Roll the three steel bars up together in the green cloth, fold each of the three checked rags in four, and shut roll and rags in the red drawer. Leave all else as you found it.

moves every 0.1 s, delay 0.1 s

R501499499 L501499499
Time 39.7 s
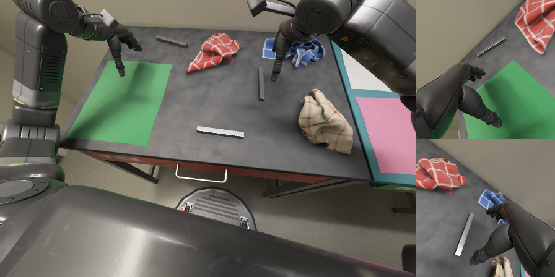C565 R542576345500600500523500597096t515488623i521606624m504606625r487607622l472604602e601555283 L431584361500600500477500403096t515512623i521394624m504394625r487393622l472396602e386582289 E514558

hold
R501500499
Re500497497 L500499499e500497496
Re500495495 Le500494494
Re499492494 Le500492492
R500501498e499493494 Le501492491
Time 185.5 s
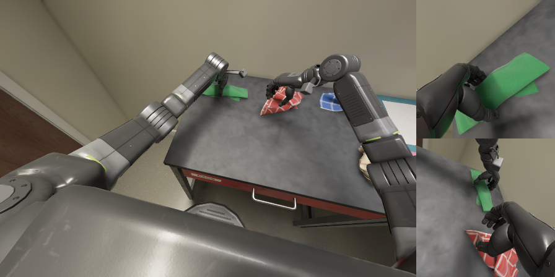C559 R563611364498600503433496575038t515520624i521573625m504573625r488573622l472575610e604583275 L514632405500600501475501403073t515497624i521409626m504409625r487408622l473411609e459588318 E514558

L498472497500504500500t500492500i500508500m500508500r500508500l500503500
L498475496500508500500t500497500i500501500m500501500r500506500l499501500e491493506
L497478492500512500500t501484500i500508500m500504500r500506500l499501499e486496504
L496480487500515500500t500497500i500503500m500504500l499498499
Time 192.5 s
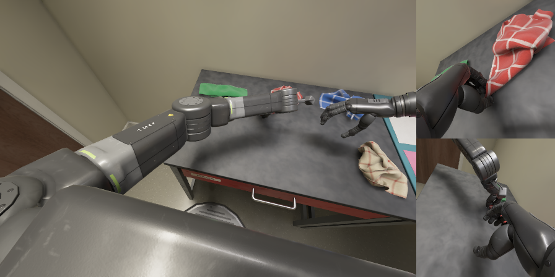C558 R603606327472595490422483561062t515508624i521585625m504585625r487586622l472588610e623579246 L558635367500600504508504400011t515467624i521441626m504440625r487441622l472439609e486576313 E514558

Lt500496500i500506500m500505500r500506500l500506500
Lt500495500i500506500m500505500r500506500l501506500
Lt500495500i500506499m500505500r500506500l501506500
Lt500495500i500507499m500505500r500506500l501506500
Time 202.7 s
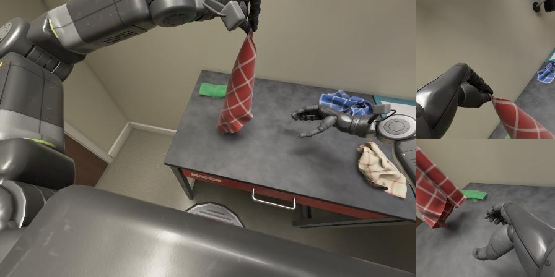C558 R577609333421562497497500600073t515503624i521590625m504591625r487591622l473593608e623588233 L522542356544581539440559446000t512461625i522453625m504451625r487453622l473451610e410542324 E514558

hold
hold
hold
hold
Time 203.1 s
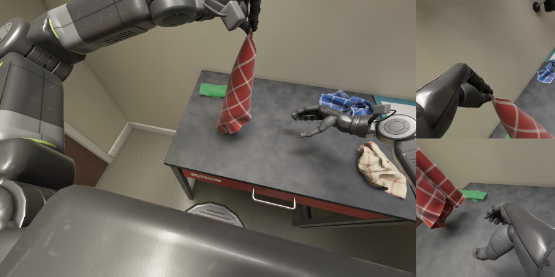C558 R577609333421562497497500600073t515503624i521590625m504591625r487591622l473593608e623588233 L522542356544581539440559446000t512461625i522453625m504451625r487453622l473451610e410542324 E514558

hold
hold
hold
hold
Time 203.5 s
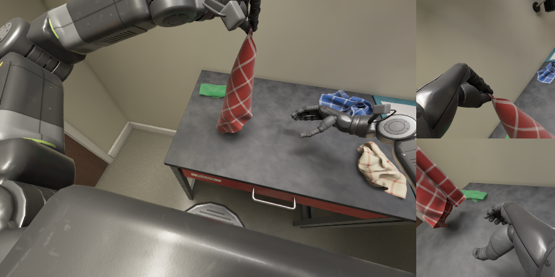C558 R577609333421562497497500600073t515503624i521590625m504591625r487591622l473593608e623588233 L522542356544581539440559446000t512461625i522453625m504451625r487453622l473451610e410542324 E514558

hold
hold
hold
hold
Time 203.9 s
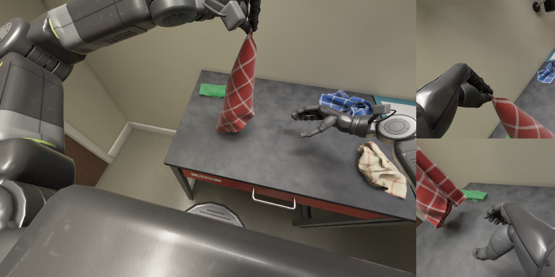C558 R577609333421562497497500600073t515503624i521590625m504591625r487591622l473593608e623588233 L522542356544581539440559446000t512461625i522453625m504451625r487453622l473451610e410542324 E514558

hold
hold
hold
L498499499500503500500
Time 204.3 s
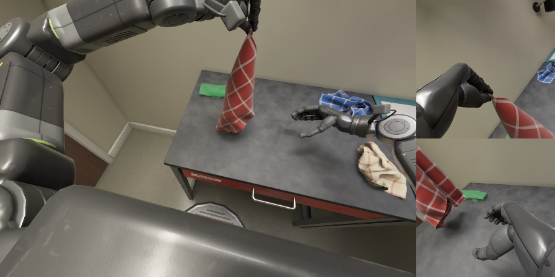C558 R577609333421562497497500600073t515503624i521590625m504591625r487591622l473593608e623588233 L522542356544581539440559446000t512461625i522453625m504451625r487453622l473451610e410542324 E514558

L496499498500505501500
L495498498500509501500
L494498497500511501500
L494498497500512501500
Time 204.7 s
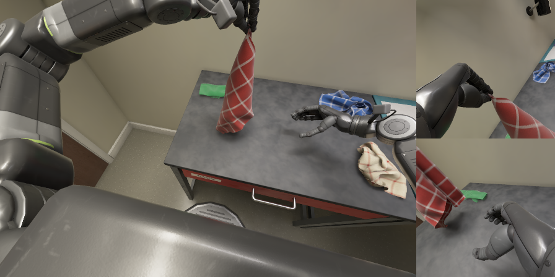C558 R577609333421562497497500600073t515503624i521590625m504591625r487591622l473593608e622588233 L522542356546581536435558451000t512461625i522453625m504451625r487453622l473451610e408542324 E514558

L494498497499512501500
L495498497499513501500
L494499497500513501500
L494499497500513501500
